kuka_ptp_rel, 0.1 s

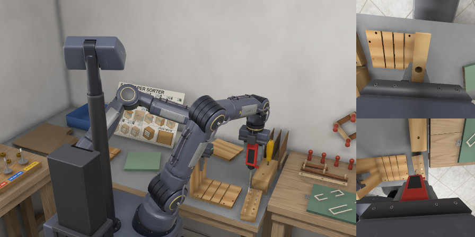R joints 24 5 5 91 -19 77 -16, 383 -413 236, 1 0 -100, 0 -100 0, 42. L joints -33 62 32 73 -42 74 -106, 395 -182 112, 1 0 -100, 1 100 0, 15. Torso joints 465. Base. Camera -900 -705 1019, 81 39 -43, 43 -90 0

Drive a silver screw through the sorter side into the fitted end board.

R: GRIP(31.8)
L: PTP_REL {A1 0.19, A2 -0.13, A3 0.47, A4 -0.60, A5 0.74, A6 1.00, A7 -0.60}
L: GRIP(0.0)
